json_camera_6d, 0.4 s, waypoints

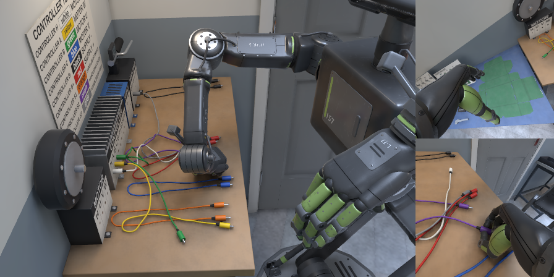R -15 92 1120, -26 51 82, 74 -44 52, 1, tips 18 34 106, 19 57 108, 7 43 64, -10 41 58, -21 41 53. L 177 102 510, 2 78 63, 96 -18 19, 96, tips 15 12 123, 21 -106 124, 4 -106 125, -13 -107 122, -28 -104 102. Base. Camera 1634, -2 -78 -63
{"right": {"position": [-0.015, 0.092, 1.120], "rotation": [-0.623, -0.737, 0.263, 0.736, -0.439, 0.516], "gripper": 0.001, "thumb": [0.018, 0.034, 0.106], "index": [0.019, 0.057, 0.108], "middle": [0.007, 0.043, 0.064], "ring": [-0.010, 0.041, 0.058], "little": [-0.021, 0.041, 0.053]}, "left": {"position": [0.177, 0.102, 0.510], "rotation": [-0.265, -0.601, 0.754, 0.964, -0.185, 0.191], "gripper": 0.096, "thumb": [0.015, 0.012, 0.123], "index": [0.021, -0.106, 0.124], "middle": [0.004, -0.106, 0.125], "ring": [-0.013, -0.107, 0.122], "little": [-0.028, -0.104, 0.102]}, "base": [0.000, 0.000, 0.000]}

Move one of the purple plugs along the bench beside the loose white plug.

{"right": {"position": [-0.018, 0.043, 1.099], "rotation": [-0.744, -0.649, 0.158, 0.586, -0.521, 0.621], "gripper": 0.000, "thumb": [0.018, 0.039, 0.104], "index": [0.020, 0.051, 0.105], "middle": [0.007, 0.044, 0.062], "ring": [-0.011, 0.043, 0.056], "little": [-0.021, 0.042, 0.051]}, "left": {"position": [0.177, 0.102, 0.510], "rotation": [-0.265, -0.601, 0.754, 0.964, -0.185, 0.191], "gripper": 0.096, "thumb": [0.015, 0.012, 0.123], "index": [0.021, -0.106, 0.124], "middle": [0.004, -0.106, 0.125], "ring": [-0.013, -0.107, 0.122], "little": [-0.028, -0.104, 0.102]}, "base": [0.000, 0.000, 0.000]}
